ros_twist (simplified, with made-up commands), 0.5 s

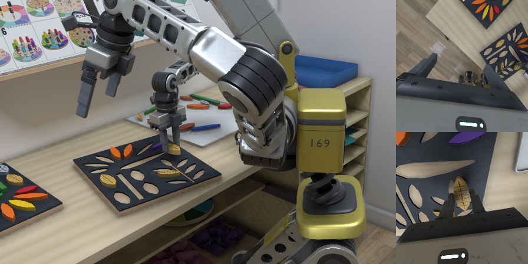R 383 -158 68, 0 -1 -100, -52 -85 1, 35. L 365 319 386, 40 -2 -91, -5 -100 0, 110. Base. Camera -46 1120 668, 24 -89 -38, -97 -23 -7

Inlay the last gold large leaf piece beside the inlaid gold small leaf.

right_twist: {linear: {x: 0.012, y: 0.231, z: -0.003}, angular: {x: 0.00, y: 0.00, z: -0.36}}
right_gripper: {position: 0.025}
left_twist: {linear: {x: 0.000, y: 0.000, z: 0.000}, angular: {x: 0.00, y: 0.00, z: 0.00}}
left_gripper: {position: 0.110}
cmd_vel: {linear: {x: 0.000, y: 0.000}, angular: {z: 0.000}}
